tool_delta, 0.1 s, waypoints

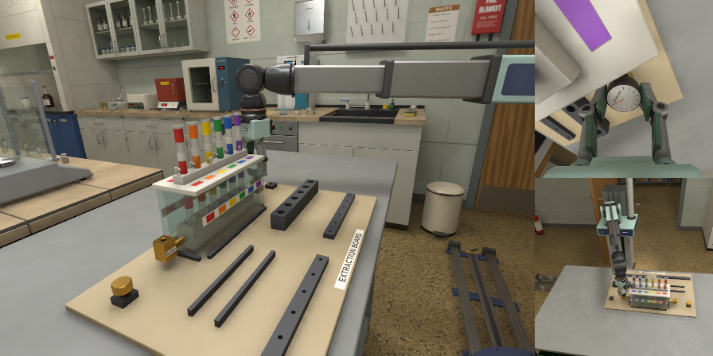R -37 226 739, 0 100 0, -57 0 82, 43. Base. Camera 1193, -1 32 95, 100 3 0

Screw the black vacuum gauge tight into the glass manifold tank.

R502500500500500602491 B500500500
